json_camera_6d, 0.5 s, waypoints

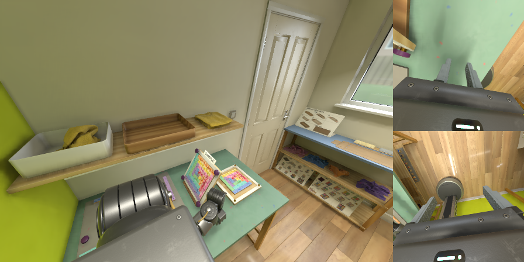R 492 413 65, 0 88 47, 49 41 -77, 110. L 102 495 734, 4 85 52, 60 40 -69, 35. Base. Head 61 28. Camera 850, 0 -88 -47
{"right": {"position": [0.492, 0.413, 0.065], "rotation": [0.874, -0.229, 0.429, 0.486, 0.410, -0.772], "gripper": 0.110}, "left": {"position": [0.102, 0.495, 0.734], "rotation": [0.802, -0.338, 0.493, 0.597, 0.402, -0.695], "gripper": 0.035}, "base": [0.000, 0.000, 0.000], "head": [1.063, 0.489]}

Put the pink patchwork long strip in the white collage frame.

{"right": {"position": [0.496, 0.414, 0.068], "rotation": [0.874, -0.226, 0.430, 0.486, 0.409, -0.772], "gripper": 0.110}, "left": {"position": [0.105, 0.495, 0.737], "rotation": [0.802, -0.334, 0.495, 0.597, 0.402, -0.695], "gripper": 0.035}, "base": [-0.013, 0.000, -0.003], "head": [1.061, 0.490]}
